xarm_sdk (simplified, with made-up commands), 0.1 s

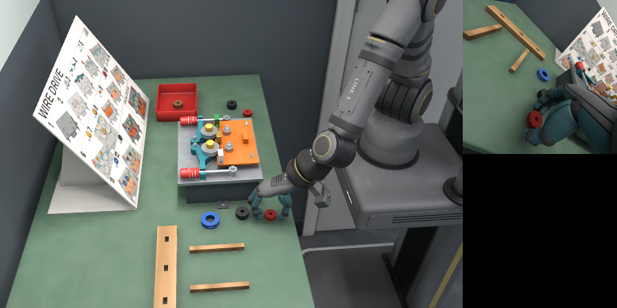R 370 175 835, 0 0 -100, 97 -26 1, 35, tips 13 15 105, 20 63 106, 5 63 105. Base. Camera 507 832 1583, -6 -75 -66, -100 8 0
arm.set_servo_cartesian([370.2, 174.8, 834.8, 179.7, 0.1, 75.1])
arm.set_gripper_position(371)
arm.move_thumb(12.8, 15.3, 104.7)
arm.move_index(20.3, 63.3, 105.7)
arm.move_middle(5.1, 62.9, 104.9)
base.move(0.0, 0.0, 0.0)

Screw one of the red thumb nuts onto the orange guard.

arm.set_servo_cartesian([370.1, 174.9, 834.2, 179.7, 0.1, 75.2])
arm.set_gripper_position(363)
arm.move_thumb(12.8, 16.9, 104.7)
arm.move_index(20.3, 61.3, 105.7)
arm.move_middle(5.1, 62.0, 105.4)
